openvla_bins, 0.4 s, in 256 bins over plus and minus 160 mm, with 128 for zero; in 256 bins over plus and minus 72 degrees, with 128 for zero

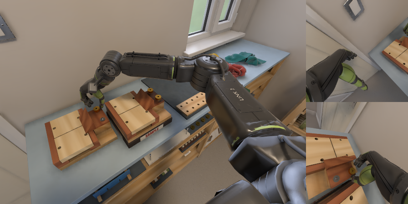R -241 9 582, -4 72 69, -97 -19 14, 34, tips 15 22 124, 24 71 126, 6 72 125, -9 40 66, -21 39 59. L -500 23 264, 0 73 69, 45 61 -65, 96, tips 15 12 123, 21 -106 124, 4 -106 125, -13 -107 122, -28 -104 102. Base. Camera 516, 0 -73 -69

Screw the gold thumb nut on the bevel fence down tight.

128 129 128 128 128 128 90 128 128 128 128 128 128 128 128 128 128 128 128 128 128 128 128 128 128 128 128 128 255 128 128 128 128 128 128 128 128 128 128 128 128 128 128 128 128 128 128
